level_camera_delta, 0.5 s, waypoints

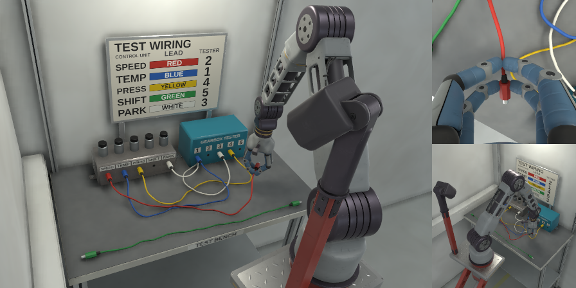R 229 811 1061, -1 100 -3, -94 1 35, 0, tips 19 -9 144, 18 5 143, -18 14 145, -18 -12 145. Base. Camera 905, 6 56 83, 99 -10 0

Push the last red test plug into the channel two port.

R405502532501430500500t500524485i500466475m500459472r500541472 B500500500
